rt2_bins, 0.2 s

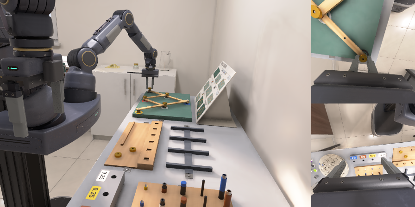R 268 -420 256, 0 0 -100, 0 100 0, 110. L 309 662 58, 0 0 -100, -100 -9 0, 23. Base. Camera 543 -799 430, -12 94 -31, 99 14 4

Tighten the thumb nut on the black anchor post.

0 128 128 128 128 128 128 0 128 128 128 129 128 45 254 128 128 128
